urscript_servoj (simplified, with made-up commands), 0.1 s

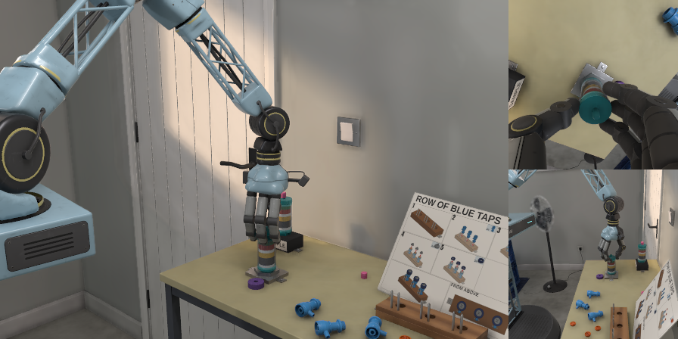R joints -25 47 -27 105 30 39 126, 694 44 847, -6 -3 -100, -82 -56 7, 43, tips 0 -31 175, 30 22 177, 0 35 179, -30 21 176. Torso joints 523. Camera -224 -1079 1387, 60 76 -25, 78 -62 -2
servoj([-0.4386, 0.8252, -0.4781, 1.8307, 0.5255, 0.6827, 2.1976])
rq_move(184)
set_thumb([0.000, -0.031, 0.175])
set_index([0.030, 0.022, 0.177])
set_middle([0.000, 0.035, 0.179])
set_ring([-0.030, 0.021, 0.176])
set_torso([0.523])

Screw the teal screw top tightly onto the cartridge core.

servoj([-0.4387, 0.8268, -0.4783, 1.8299, 0.5254, 0.6831, 2.1981])
rq_move(208)
set_thumb([0.000, -0.030, 0.175])
set_middle([0.000, 0.034, 0.180])
